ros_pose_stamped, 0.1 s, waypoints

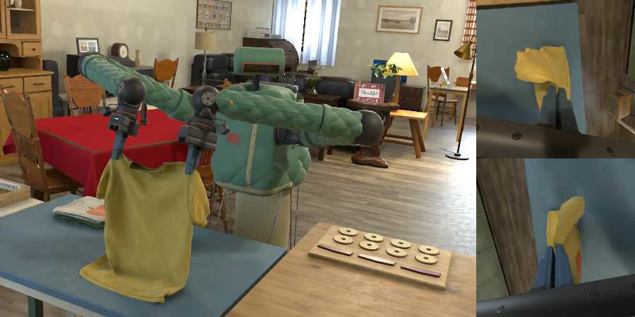R 864 -95 336, 36 0 -93, -92 -17 -36, 2. L 864 172 336, 36 0 -93, 86 -37 34, 3. Base. Camera 2071 892 746, -87 -41 -25, -44 90 6
right_pose: {position: {x: 0.8637, y: -0.0954, z: 0.3361}, orientation: {x: -0.752, y: 0.632, z: -0.143, w: 0.117}}
right_gripper: {position: 0.0023}
left_pose: {position: {x: 0.8641, y: 0.1718, z: 0.3364}, orientation: {x: 0.815, y: 0.550, z: 0.152, w: 0.104}}
left_gripper: {position: 0.0026}
base: {forward: 0.0000, left: 0.0000, turn_left: 0.000}

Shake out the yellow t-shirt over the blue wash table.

right_pose: {position: {x: 0.8190, y: -0.0952, z: 0.2961}, orientation: {x: -0.756, y: 0.633, z: -0.128, w: 0.108}}
right_gripper: {position: 0.0000}
left_pose: {position: {x: 0.8193, y: 0.1720, z: 0.2964}, orientation: {x: 0.818, y: 0.550, z: 0.140, w: 0.095}}
left_gripper: {position: 0.0000}
base: {forward: 0.0005, left: 0.0000, turn_left: 0.000}
